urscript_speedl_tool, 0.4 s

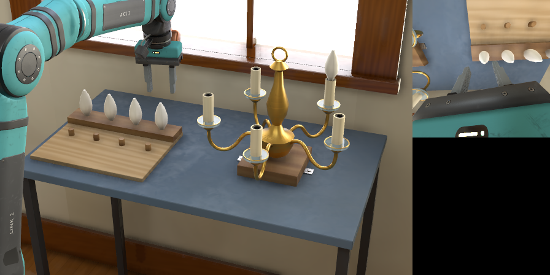R -125 755 1598, 2 100 2, -98 1 19, 50. Base. Camera 912, -1 49 87, 100 1 0

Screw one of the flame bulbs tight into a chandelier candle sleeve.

speedl(in_tool([-0.003, 0.003, 0.030, 0.00, 0.01, -0.03]), a=5)
rq_move(140)
set_base([0.000, 0.000, 0.000])
